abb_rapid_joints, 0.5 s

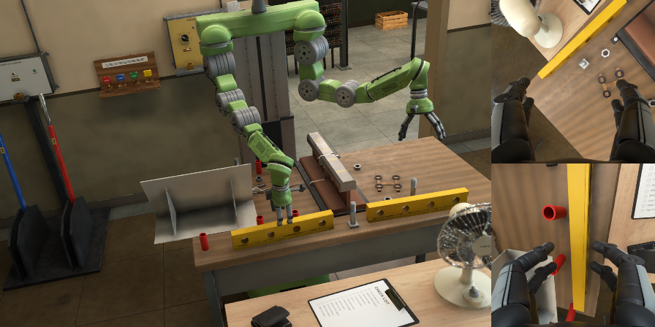R joints -11 35 38 15 48 -128 56, 578 -88 108, -26 0 -97, 97 2 -26, 55, tips 19 -36 147, 18 36 147, -18 35 146, -18 -36 147. L joints 42 0 76 46 67 -143 65, 481 500 270, 25 0 -97, -68 -71 -18, 126, tips 18 74 147, 18 -74 147, -18 -74 147, -18 74 147. Torso joints 770. Base. Camera 1934 -335 1099, -87 9 -48, 17 98 -12
T_ROB_R: MoveAbsJ [-11.0,34.8,37.6,15.2,48.4,-127.8,55.6], vmax, fine, tool0;
T_ROB_R: g_MoveTo 55.2;
T_ROB_R: Set_thumb [18.6,-35.6,147.0];
T_ROB_R: Set_index [18.4,35.6,146.6];
T_ROB_R: Set_middle [-18.4,35.4,146.5];
T_ROB_R: Set_ring [-18.4,-35.6,146.8];
T_ROB_L: MoveAbsJ [42.0,0.1,76.1,46.0,67.0,-143.5,64.5], vmax, fine, tool0;
T_ROB_L: g_MoveTo 126.1;
T_ROB_L: Set_thumb [18.4,74.0,146.6];
T_ROB_L: Set_index [18.4,-74.1,146.5];
T_ROB_L: Set_middle [-18.4,-74.1,146.5];
T_ROB_L: Set_ring [-18.4,74.1,146.5];
Set_torso [769.7];
Set_base [0.0,0.0,0.0];

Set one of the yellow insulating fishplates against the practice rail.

T_ROB_R: MoveAbsJ [-11.4,37.4,30.6,16.4,45.1,-122.7,52.2], vmax, fine, tool0;
T_ROB_R: Set_thumb [18.6,-35.8,147.0];
T_ROB_R: Set_index [18.4,35.9,146.6];
T_ROB_R: Set_middle [-18.4,35.7,146.5];
T_ROB_R: Set_ring [-18.4,-36.2,146.9];
T_ROB_L: MoveAbsJ [41.9,0.2,76.0,46.1,66.9,-143.4,64.5], vmax, fine, tool0;
Set_base [0.1,0.0,0.0];
